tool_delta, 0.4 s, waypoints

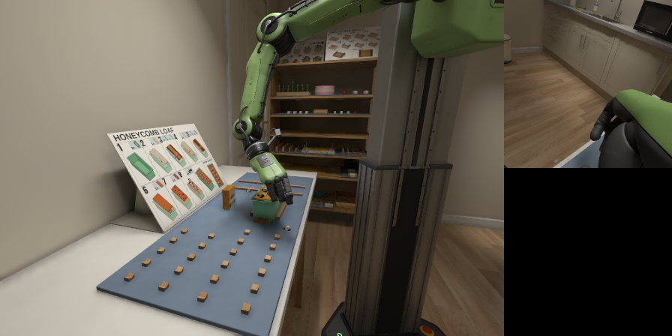R 86 240 576, 32 95 2, 20 -5 -98, 21, tips 17 22 107, 17 71 108, 7 44 74, -10 40 65. Base. Camera 330, 0 25 97, 100 1 0

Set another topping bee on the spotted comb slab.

R481495570508455501499t500500500m500500500r500500499
